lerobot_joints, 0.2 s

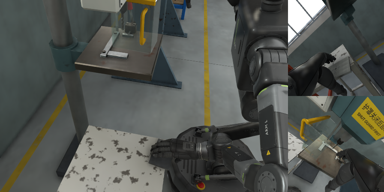R joints 138 21 -78 112 -83 101 -88, 369 -10 1120, 0 0 -100, 100 0 0, 96, tips 15 -12 123, 21 106 124, 4 106 125, -13 107 122, -28 104 102. L joints 3 76 -71 127 -64 -66 122, 301 301 651, 52 0 -86, -86 0 -52, 96, tips 15 11 123, 21 -105 124, 4 -106 125, -13 -106 122, -28 -103 103. Torso joints 190. Camera 327 809 1420, 11 -72 -68, -98 -19 5
{"right_j1.pos": 137.6, "right_j2.pos": 21.1, "right_j3.pos": -77.7, "right_j4.pos": 112.5, "right_j5.pos": -83.3, "right_j6.pos": 101.4, "right_j7.pos": -87.8, "right_grip.pos": 100, "right_thumb_x.pos": 14.9, "right_thumb_y.pos": -12.0, "right_thumb_z.pos": 123.1, "right_index_x.pos": 21.1, "right_index_y.pos": 105.6, "right_index_z.pos": 124.2, "right_middle_x.pos": 3.9, "right_middle_y.pos": 106.3, "right_middle_z.pos": 125.3, "right_ring_x.pos": -12.6, "right_ring_y.pos": 106.7, "right_ring_z.pos": 121.6, "right_little_x.pos": -28.2, "right_little_y.pos": 104.3, "right_little_z.pos": 102.2, "left_j1.pos": 2.6, "left_j2.pos": 75.7, "left_j3.pos": -70.9, "left_j4.pos": 127.3, "left_j5.pos": -64.4, "left_j6.pos": -65.8, "left_j7.pos": 122.4, "left_grip.pos": 100, "left_thumb_x.pos": 15.3, "left_thumb_y.pos": 11.3, "left_thumb_z.pos": 123.2, "left_index_x.pos": 20.9, "left_index_y.pos": -104.6, "left_index_z.pos": 124.4, "left_middle_x.pos": 3.8, "left_middle_y.pos": -105.8, "left_middle_z.pos": 125.3, "left_ring_x.pos": -12.5, "left_ring_y.pos": -106.3, "left_ring_z.pos": 121.8, "left_little_x.pos": -28.2, "left_little_y.pos": -103.5, "left_little_z.pos": 102.8, "t1.pos": 190.2}

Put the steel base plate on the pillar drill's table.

{"right_j1.pos": 137.6, "right_j2.pos": 21.1, "right_j3.pos": -77.7, "right_j4.pos": 112.5, "right_j5.pos": -83.3, "right_j6.pos": 101.4, "right_j7.pos": -87.8, "right_grip.pos": 100, "right_thumb_x.pos": 14.9, "right_thumb_y.pos": -12.0, "right_thumb_z.pos": 123.1, "right_index_x.pos": 21.1, "right_index_y.pos": 105.6, "right_index_z.pos": 124.2, "right_middle_x.pos": 3.9, "right_middle_y.pos": 106.3, "right_middle_z.pos": 125.3, "right_ring_x.pos": -12.6, "right_ring_y.pos": 106.7, "right_ring_z.pos": 121.6, "right_little_x.pos": -28.2, "right_little_y.pos": 104.3, "right_little_z.pos": 102.2, "left_j1.pos": 1.0, "left_j2.pos": 74.9, "left_j3.pos": -71.7, "left_j4.pos": 123.9, "left_j5.pos": -73.3, "left_j6.pos": -67.7, "left_j7.pos": 127.1, "left_grip.pos": 91, "left_thumb_x.pos": 15.3, "left_thumb_y.pos": 2.3, "left_thumb_z.pos": 124.3, "left_index_x.pos": 21.0, "left_index_y.pos": -96.9, "left_index_z.pos": 125.0, "left_middle_x.pos": 3.8, "left_middle_y.pos": -101.1, "left_middle_z.pos": 125.3, "left_ring_x.pos": -12.6, "left_ring_y.pos": -101.7, "left_ring_z.pos": 121.8, "left_little_x.pos": -28.3, "left_little_y.pos": -100.0, "left_little_z.pos": 104.5, "t1.pos": 190.1}
